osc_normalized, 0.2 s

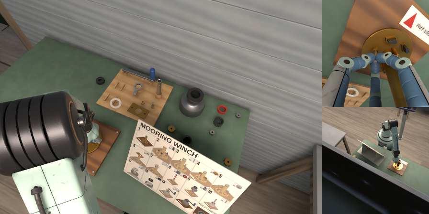R 305 337 79, 0 13 -99, 0 99 13, 3, tips 0 -9 146, 8 5 146, -9 5 146. Base. Camera 144 -37 867, 48 18 -86, 40 -92 4

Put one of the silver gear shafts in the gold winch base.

[0.001, -0.002, -0.012, 0.000, 0.000, 0.000, 1.00, 0.000, 0.000, 0.000, 0.000, 0.000, 0.000, 0.000, 0.000, 0.000, 0.000, 0.000, 0.000]
